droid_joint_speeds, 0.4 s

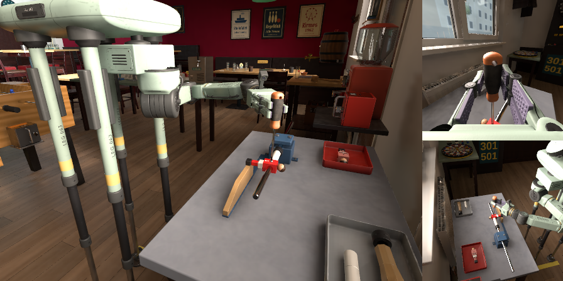R joints -112 85 85 137 15 35 74, 594 22 1019, 53 -85 -4, -85 -53 0, 32. Torso joints 594. Base. Camera 700 -639 1177, -39 85 -36, 91 41 -1

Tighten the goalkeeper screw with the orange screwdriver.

[0.45, -0.08, -0.07, -0.57, -0.12, 0.86, 0.13, 1.00, 0.000, 0.000, 0.000, 0.000]
